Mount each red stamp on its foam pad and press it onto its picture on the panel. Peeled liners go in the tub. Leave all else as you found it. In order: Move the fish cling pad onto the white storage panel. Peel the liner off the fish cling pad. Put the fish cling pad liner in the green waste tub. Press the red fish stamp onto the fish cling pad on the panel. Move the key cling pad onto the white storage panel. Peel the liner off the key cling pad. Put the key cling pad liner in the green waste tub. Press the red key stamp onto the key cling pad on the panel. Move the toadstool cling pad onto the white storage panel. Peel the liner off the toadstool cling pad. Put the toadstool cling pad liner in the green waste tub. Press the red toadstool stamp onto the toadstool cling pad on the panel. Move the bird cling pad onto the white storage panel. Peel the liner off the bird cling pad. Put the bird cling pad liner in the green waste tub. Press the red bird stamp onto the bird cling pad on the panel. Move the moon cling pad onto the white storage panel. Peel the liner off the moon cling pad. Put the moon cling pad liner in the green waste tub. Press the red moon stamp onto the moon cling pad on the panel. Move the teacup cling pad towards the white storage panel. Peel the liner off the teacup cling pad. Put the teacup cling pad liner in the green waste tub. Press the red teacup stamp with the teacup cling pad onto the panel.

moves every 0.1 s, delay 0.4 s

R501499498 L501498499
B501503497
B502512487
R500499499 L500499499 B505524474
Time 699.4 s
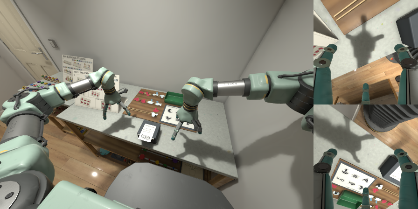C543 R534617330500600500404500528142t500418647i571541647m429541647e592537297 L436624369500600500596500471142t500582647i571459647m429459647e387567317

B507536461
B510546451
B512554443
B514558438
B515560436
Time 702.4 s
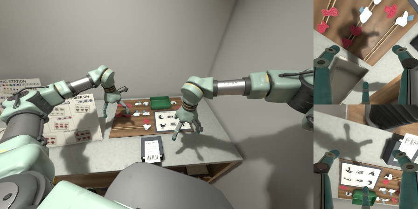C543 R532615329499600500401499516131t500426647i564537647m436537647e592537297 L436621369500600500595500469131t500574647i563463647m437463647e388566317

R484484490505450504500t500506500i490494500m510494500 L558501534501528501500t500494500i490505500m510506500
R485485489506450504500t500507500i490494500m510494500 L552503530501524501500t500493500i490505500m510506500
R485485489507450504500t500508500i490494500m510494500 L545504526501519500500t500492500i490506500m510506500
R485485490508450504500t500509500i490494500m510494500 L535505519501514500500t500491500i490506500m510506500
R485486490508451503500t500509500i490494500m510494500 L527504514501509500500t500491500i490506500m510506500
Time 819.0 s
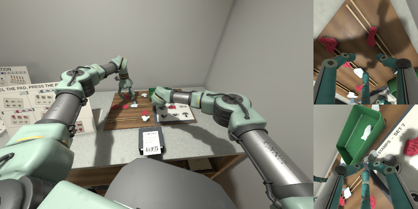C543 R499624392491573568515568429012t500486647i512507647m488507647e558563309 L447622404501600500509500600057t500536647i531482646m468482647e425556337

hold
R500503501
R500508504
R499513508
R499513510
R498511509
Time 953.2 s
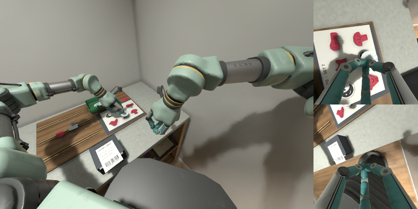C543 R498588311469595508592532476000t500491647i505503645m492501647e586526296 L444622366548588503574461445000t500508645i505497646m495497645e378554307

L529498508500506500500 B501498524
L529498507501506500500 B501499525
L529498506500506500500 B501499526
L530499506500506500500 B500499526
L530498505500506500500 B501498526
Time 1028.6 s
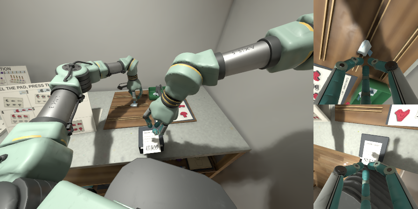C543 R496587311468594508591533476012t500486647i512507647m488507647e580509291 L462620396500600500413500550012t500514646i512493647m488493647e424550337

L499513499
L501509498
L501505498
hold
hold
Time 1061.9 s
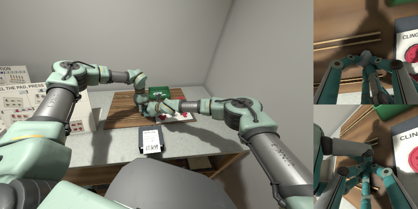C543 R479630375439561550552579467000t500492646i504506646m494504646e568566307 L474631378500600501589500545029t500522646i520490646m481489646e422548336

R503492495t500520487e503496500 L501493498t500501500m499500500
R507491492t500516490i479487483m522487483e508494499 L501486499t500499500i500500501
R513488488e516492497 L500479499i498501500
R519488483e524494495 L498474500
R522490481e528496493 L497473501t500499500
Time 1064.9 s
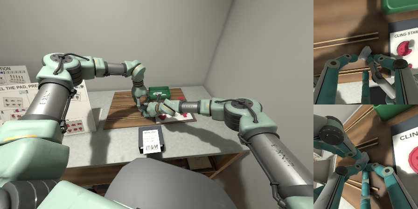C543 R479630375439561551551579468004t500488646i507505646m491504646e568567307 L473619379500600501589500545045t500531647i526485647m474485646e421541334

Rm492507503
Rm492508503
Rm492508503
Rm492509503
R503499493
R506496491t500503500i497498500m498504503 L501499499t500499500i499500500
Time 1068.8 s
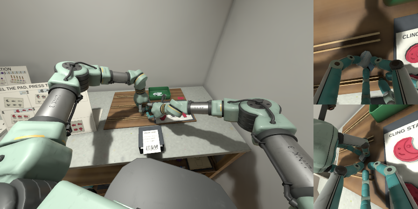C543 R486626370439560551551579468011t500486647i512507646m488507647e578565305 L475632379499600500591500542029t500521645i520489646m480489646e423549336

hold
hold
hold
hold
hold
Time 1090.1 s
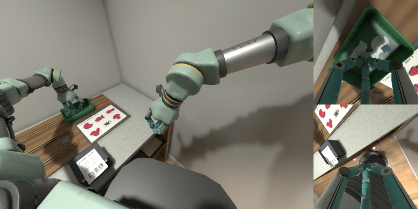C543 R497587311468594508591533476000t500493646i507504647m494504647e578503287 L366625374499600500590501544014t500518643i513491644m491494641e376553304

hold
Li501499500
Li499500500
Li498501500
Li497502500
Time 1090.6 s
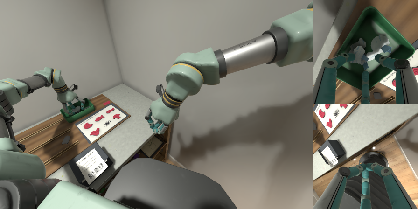C543 R497587311468594508591533476000t500493646i507504647m494504647e578503287 L366625374499600500590501544053t500533647i533481647m472483646e376553304

Li496502500
Li496502499
hold
Li497502499
L502497499
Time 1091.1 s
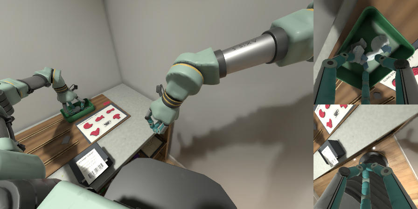C543 R497587311468594508591533476000t500493646i507504647m494504647e578503287 L366625374499600500590501544053t500533647i533481647m472483646e376553304

hold
hold
L502498499
hold
L502493498
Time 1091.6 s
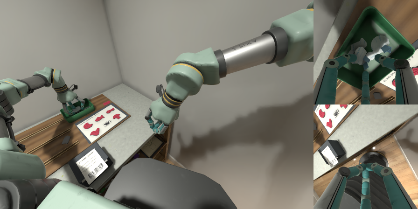C543 R497587311468594508591533476000t500493646i507504647m494504647e578503287 L366625374499600500590501544050t500533647i528484646m472483646e376553304

L503485497i500500501
L509477494i501500501
L516473490
L521476488
L522482488
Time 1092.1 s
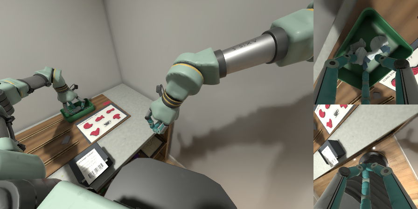C543 R497587311468594508591533476000t500493646i507504647m494504647e578503287 L367625374499600500590501544049t500533647i528484646m472483646e376553304

L516490491i500499500
L510495494
hold
hold
Rm506498497 Li501500499
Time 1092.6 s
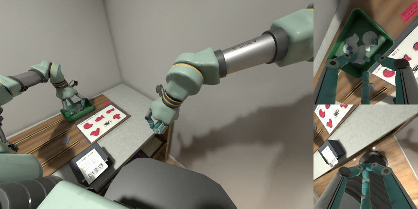C542 R497587311468594508591533476000t500493646i507504647m494504647e578503287 L373616371499600500590501544050t500533647i528484647m472483646e373550300

hold
Lt500501500i501500500m499500501
Lt500510503i508495503m491495503
Lt500523504i522487504m477487504
Rt500505498 Lt500538502i533481502m466480502
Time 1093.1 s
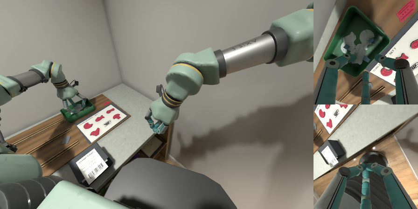C543 R497587311468594508591533476000t500493646i507504647m494504647e578503287 L375616370499600500590501544050t500533647i528483647m472483646e372550299

Lt500539497i533481498m468481498
Lt500526496i524486496m477487496
Rt500504498 Lt500513497
Lt500505499i507496497
Li504498498m498499499
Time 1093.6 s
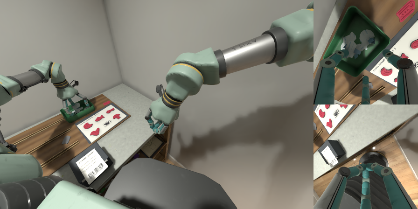C543 R497587311468594508591533476000t500493646i507504647m494505647e578503287 L375616370499600500590501544109t500562651i553469651m446468651e372550299

hold
Li502499499
Lt500499500i498501501
hold
hold
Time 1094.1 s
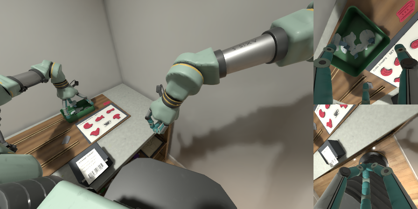C543 R497587311468594508591533476000t500494647i507505647m494505647e578503287 L375616370499600500590501544142t500583647i572458646m429459647e372550299

hold
hold
hold
hold
hold
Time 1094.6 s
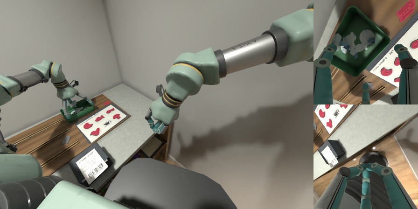C543 R497587311468594508591533476000t500494647i507505647m494505647e578503287 L375616370499600500590501544142t500582647i571459647m429459647e372550299

hold
Rm505498498 L508499496499500498500
L516500494497500495500
L525503491495500492500i499501500
Ri495498498m505498497 L528506490494500490500
L524511491495500492500
L516513493497500495500
L508510496
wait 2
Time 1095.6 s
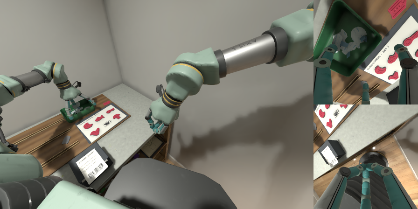C543 R497587311468594508591533476000t500494647i507505647m494505647e578503287 L381617368506600496590496544142t500582647i570460647m429459647e373551300

L501498498
Li501499500
hold
hold
hold
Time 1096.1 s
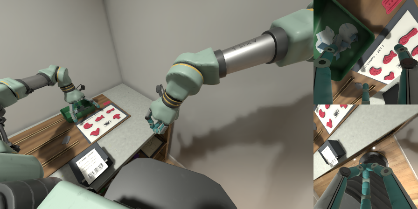C543 R497587311468594508591533476000t500494646i507505647m494505647e578503287 L385621366511599493589494545142t500582647i570460647m429459647e373552300

hold
L500500499
L500502499
L499504499
L499505500i499501499
L498504500
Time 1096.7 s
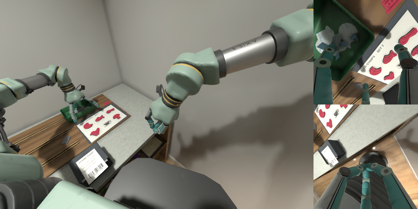C543 R497587311468594508591533476000t500494646i507505647m494505647e578503287 L385621366511599493589494545142t500582647i571459647m429459647e373552300

L497503501
L496502502
L495502502
L496502502
L496503501i501499501
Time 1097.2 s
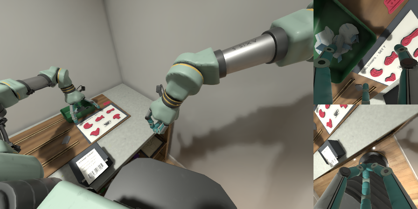C543 R497587311468594508591533476000t500494646i507505647m494505647e578503287 L385623366511599493589494545142t500582647i570460646m429459647e373553301

L496503501
L496504501
L496504501
L498503501
L499502500
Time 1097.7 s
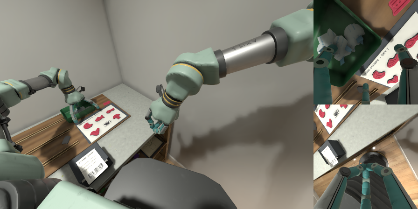C543 R497587311468594508591533476000t500494646i507505647m494505647e578503287 L383625368511599493589494545142t500582647i570460646m429459647e374553302

L500501499
Ri495497497
hold
hold
L500490499
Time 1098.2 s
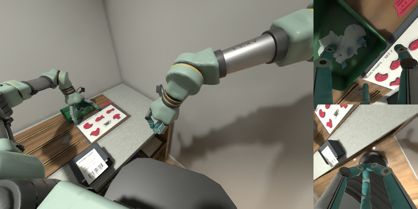C543 R497587311468594508591533476000t500494646i507505647m494505647e578503287 L381627369511599493589494545142t500582647i571459647m429459647e375554303

L500481499t500496500i496502500m504502500
L501469499t500488500i490506500m510506500
Rm506498497 L503461500m510506500
L510460508501502501500t500490499i491505499m509505499e509482510
L518465518502504502500t500494499i491505499m509505499
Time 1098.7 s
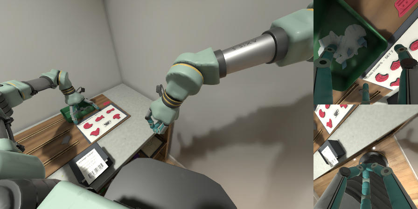C543 R497587311468594508591533476000t500494646i507505647m494505647e578503287 L381626369511599493589494545142t500581647i571459647m429459647e375554303

L528477529502507503500t500495500i490506500m510506500
L534488536503508503500t500495500i490506500m511506500
L537496540503509504500t500494500i489506500m511507500
L538499541504509504500t500493500i490506500m511506500
L538501540504509505500t500492500i490506500m511506500
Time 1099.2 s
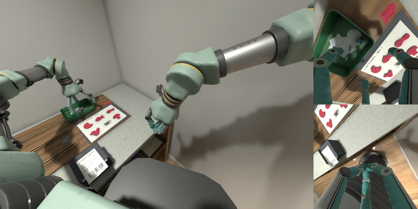C542 R497587311468594508591533476000t500494646i507505647m494505647e578503288 L384612373510599494590494542115t500566646i556467646m444468646e376548304

L537503538504509504500t500491500i490506500m511506500
L532511532503508504500t500491500i490506500m510506500
L524518525503506503500t500491500i490506500m510506500
L514523514502504502500t500490500i490506500m509506500
L507521506t500488500i496502500m504503500
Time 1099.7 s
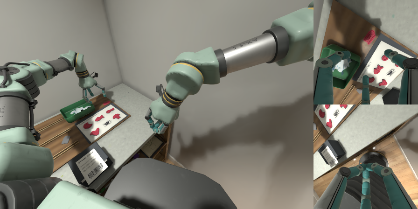C543 R497587311468594508591533476000t500494646i507505647m494505647e578503287 L399611389503600497595498530085t500557647i541476647m460477646e390545319

L502514501t500488500i496502500m504502500
Lt500488500i497502500
Lt500499499i496503499m504502499
Lt500495498i489506497m510506497
Lt500498500i498501500m501501500
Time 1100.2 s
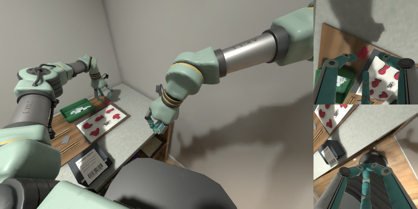C543 R497587311468594508591533476000t500494646i507505647m494505647e577503287 L406619398500600500597500523056t500541647i529483647m472484646e402550327

Lt500491499i494503498m506504498
L500502497t500498501i503498502m496498502
L498509496t500501500i501500500m499499500
L497516495500501500500t500500501i504498502m496498502
L496522495
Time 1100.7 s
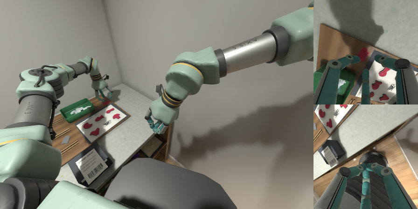C543 R497587311468594508591533476000t500494646i507505647m494505647e578503287 L406620398500600500597500523039t500532646i522487645m478487645e403551328

L497522496
L498519497
L500512498
hold
L501501498
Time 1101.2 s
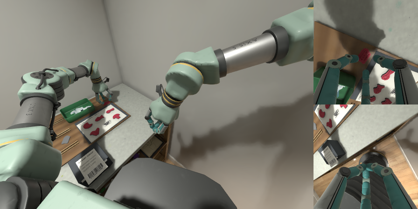C543 R497587311468594508591533476000t500494646i507505647m494505647e578503287 L405626397500600500597500522041t500529646i525486647m475486647e402553328

hold
Lt500496501i495503500m505503500
Lt500495500
Lt500495500i495503500m505503500
Lt500493499i494503499m505503499
Li495503500m505503500
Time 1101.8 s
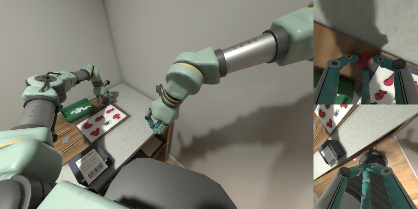C543 R497587311468594508591533476000t500494646i507505647m494505647e578503287 L405631397500600500597500522041t500528646i525486647m475486647e402556328

Lt500494500i494503500m501500500
Lt500495500
Lt500501500i493503499
Lt500497498i494502497m507502497
Ri495498497 Lt500494497i490505495m512505496
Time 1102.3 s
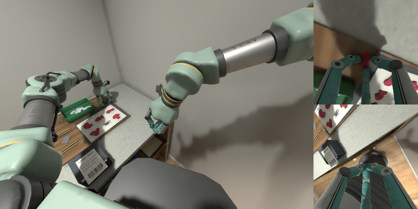C543 R497587311468594508591533476000t500494646i507505647m494505647e577503287 L405631398500600500597500522029t500521646i520490647m479490647e402556328

Lt500490496i487507493m516507493
Ri495498498 Li486507493
Rt500503498
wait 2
Rm505497497 L501492497
L501483497500499500500
L500470495500496500500
L498462490500493500500
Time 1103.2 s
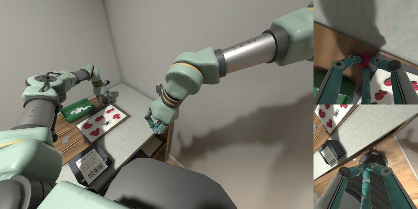C543 R497587311468594508591533476000t500494646i507505647m494505647e577503287 L405631398500600500597500522028t500520647i519490647m479490648e402556328

L494461475500488500500
Rt500504498 L489467459500484500500
L483479444500480500500
L480489435499477500500
L479495431499474500500
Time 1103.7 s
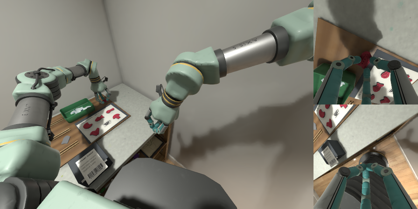C543 R497587311468594508591533476000t500493646i507505647m494505647e578503287 L404622396500600500596500527027t500519647i519489647m479491647e400552326

L480497429499472500500
L480498429499471500500
L479498429499471500500
L479499429499472500500
L479499430500473500500
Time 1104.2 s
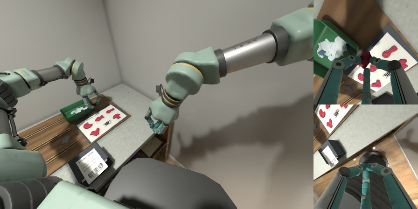C543 R497587311468594508591533476000t500493646i507505647m494505647e578503287 L397615373500600500584500555027t500519647i519489647m479491647e379548308

L480501432500475500500
L480502435499478500500e485532441
L483505442499482500500e491531448
L485506450499486500500
L489507461499490500500
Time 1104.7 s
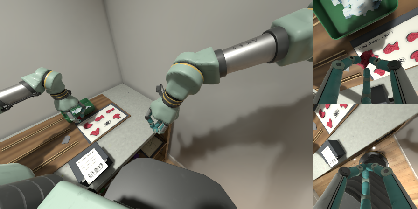C542 R497587311468594508591533476000t500493646i507505647m494505647e578503287 L388615344500600501555500583027t500519646i519489647m479491647e363558281

L491506471499493500500
L495504482
hold
hold
hold
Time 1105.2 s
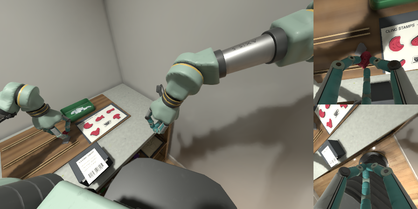C542 R497587312468594508591533476000t500493646i507505647m494505647e578504288 L381618323500600500535500594027t500519646i519489647m479491647e358570259

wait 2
L499503501500499501500
L497508504500497501500
L495514507500494500500
L494516509500493500500
L495517508501493500500
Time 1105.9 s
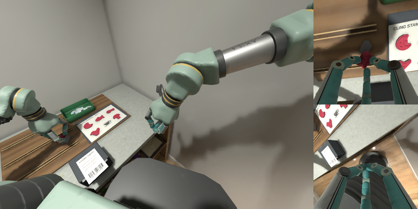C542 R497587312468594508591533476000t500493646i507505647m494505647e578504288 L380619320500600499533501595027t500519646i519489647m479491647e358572255

L497516506501495500500e501506504
L499514503e501506502
L500511500e501506501
L500507499e501503502
L500505499e500499501
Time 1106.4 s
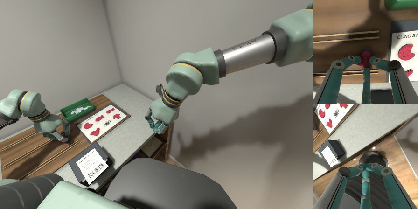C542 R497587312468594508591533476000t500493646i507505647m494505647e578503288 L378626324499600499525501597027t500519646i519489647m479491647e359572256

L500504499e499495501
L500503499
hold
hold
hold
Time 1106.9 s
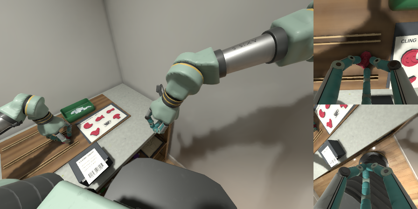C542 R497587312468594508591533476000t500493646i507505647m494505647e578503288 L378630325500600500523500597027t500519646i519489647m479491647e359574257

L500495498
L501485499500502500500
L505471500500507500500
L512460503500513500500
L528461510500521500500
L545469519500528500500
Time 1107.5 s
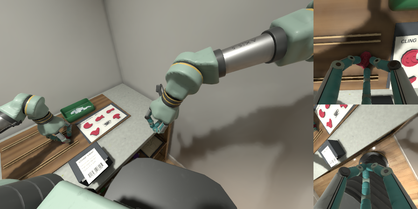C542 R497587312468594508591533476000t500493646i507505647m494505647e578503288 L377630325500600500523500597027t500519646i519489647m478491647e358572257

L560482526500535500500
Rt500505499 L567492529500538500500
L569499530500539500500
L568502528500537500500
Rt500504498 L561504525500531500500e525473557
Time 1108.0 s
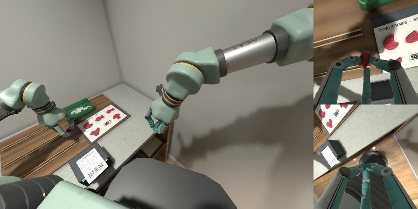C542 R497587312468594508591533476000t500493646i507505647m494505647e578503288 L387617329500600500547500588027t500519646i519489647m478491647e358566263

L553506521500525499500
L541506517501517499500
L531506513501511499500
L518504507
L509501503
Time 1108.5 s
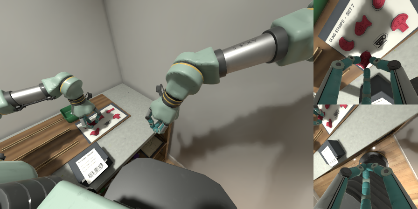C543 R497587311468594508591533476000t500494647i507505647m493505647e578503287 L414617340499600499585502553027t500519646i519489647m478491647e365555287

L503499500500501500500
hold
hold
hold
L500504504
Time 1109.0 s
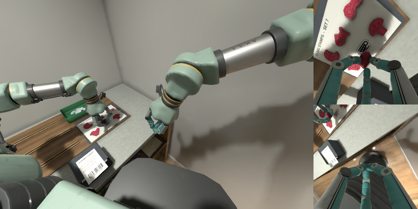C543 R497587311468594508591533476000t500494647i507505647m493505647e578503287 L424620345499600500591501542027t500519646i519489647m478491647e372551299

L500509509
L499515513500501500500
L499518514
L500518510
Rm505498498 L501515505
L501510501
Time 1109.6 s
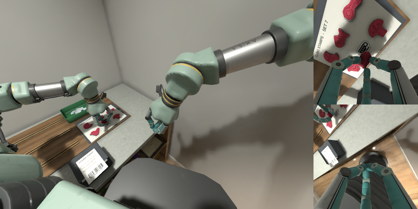C542 R497587311468594508591533476000t500494647i507505647m493505647e578503288 L424621346499600500591501541027t500519646i519489647m478491647e373551300

L500507499
Rm505497497 L500505499
L500505498
hold
Ri496498497
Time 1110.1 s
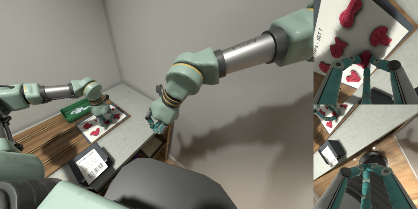C543 R497587311468594508591533476000t500494647i507505647m493506647e578503287 L424628350499600499591501541027t500519646i519489647m478491647e375552303

L500505499
hold
hold
Rt500503498 L500499499500500500500
hold
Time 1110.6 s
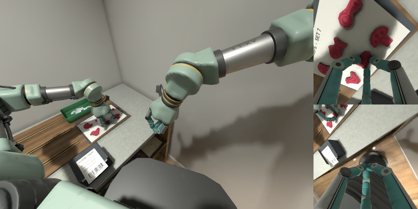C542 R497587312468594508591533476000t500494647i507506647m494505647e577503288 L424629351499600500591501541027t500519646i519488647m478491647e375553304

hold
hold
L501498499
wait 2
Ri495497498
hold
L500500498t500493497i488508494m514504494
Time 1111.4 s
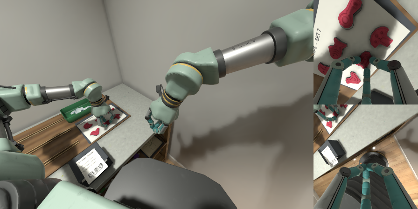C542 R497587311468594508591533476000t500494646i507506646m494505647e578503288 L424629351499600500591501541027t500519646i518488647m478491647e375553303

L500503497t500499499i495504497m508501497
L500504497t500505500i501500499m502497499
L500504497499500500500t500506500i503499499m500496499
Lt500507501i503498500m499495500
Lt500507501m499495500
Lt500505501i503498501m499496500
L499502498m499496500
L499501497t500499500i504498502
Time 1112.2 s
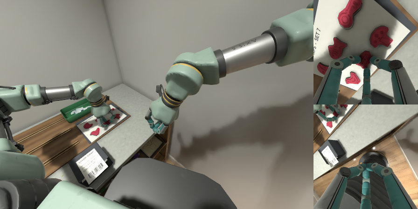C542 R497587311468594508591533476000t500494647i507505647m494505647e577503288 L424629351499600500591501541029t500521646i520489646m479491646e375553303

Lt500498500
L499498497i504497503m500499501
L499495498i502498502m500501500
L499492498t500495498i496501499m505505498
L500488498t500494498i492504497m506506497
